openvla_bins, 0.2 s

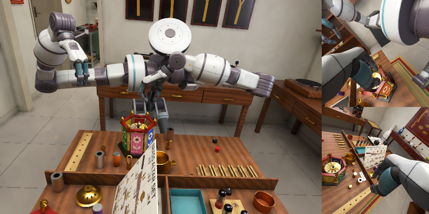R -351 -117 895, -8 89 44, 59 40 -70, 24, tips 21 35 153, 30 80 155, 6 81 154. L -56 -47 1100, -9 89 44, 100 8 4, 25, tips 22 -34 153, 30 -80 155, 6 -80 154. Base. Camera 1475, 8 -89 -44

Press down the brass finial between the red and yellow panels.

128 128 128 128 128 128 52 128 128 128 128 128 128 128 128 128 162 122 126 128 128 128 97 128 134 128 128 122 128 128 123 128 128 128 128
